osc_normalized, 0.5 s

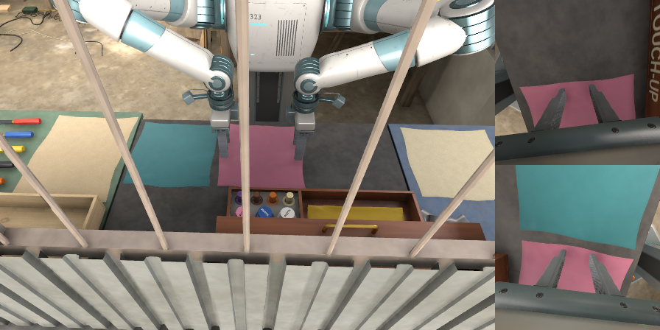R 448 -142 30, 0 0 -100, -100 0 0, 50. L 452 77 30, 0 0 -100, 100 0 0, 50. Base. Camera 1144 -45 784, -64 -3 -77, -3 100 -1

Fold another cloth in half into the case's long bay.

[-0.003, 0.011, -0.006, 0.000, 0.000, 0.000, 0.23, 0.002, 0.002, -0.005, 0.000, 0.000, 0.000, 0.22, 0.000, 0.000, 0.000]
